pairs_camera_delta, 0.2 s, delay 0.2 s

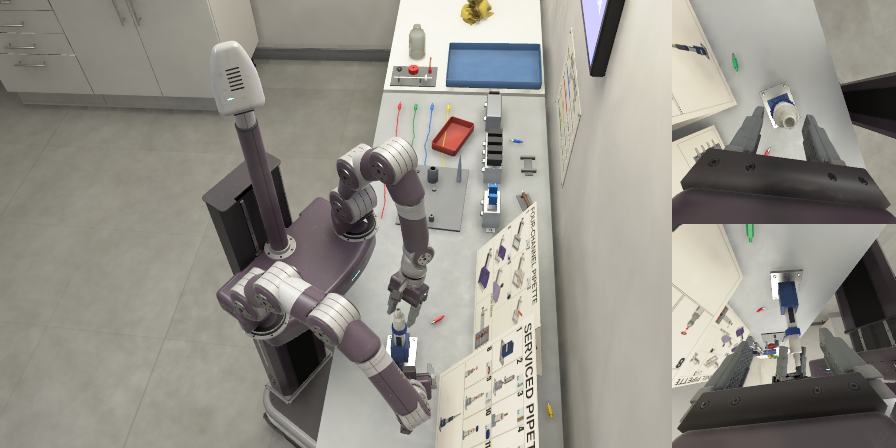R 182 370 1604, 7 -16 98, -99 7 8, 94. L 177 247 1730, -13 81 58, -75 -46 48, 55. Base. Camera 1707, -10 -64 -76

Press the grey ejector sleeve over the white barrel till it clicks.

R: position x=+0 y=+0 z=+0 rotation rx=-0.1 ry=+0.0 rz=+0.0 | L: position x=+0 y=-1 z=-2 rotation rx=-0.3 ry=-2.3 rz=-2.7 | base forward=+0 left=+0 turn_left=+0.0
